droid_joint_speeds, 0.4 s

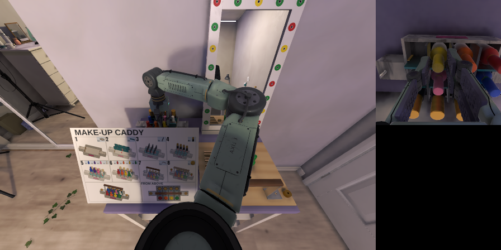R joints 33 105 -90 95 104 -90 61, 737 133 93, 0 -3 -100, -1 100 -3, 26. Torso joints 601. Base. Camera 238 0 555, 72 0 -70, 1 -100 0

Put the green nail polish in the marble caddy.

[0.03, 0.09, 0.12, -0.04, 0.10, -0.11, -0.03, 0.78, -0.002, 0.000, 0.000, 0.000]
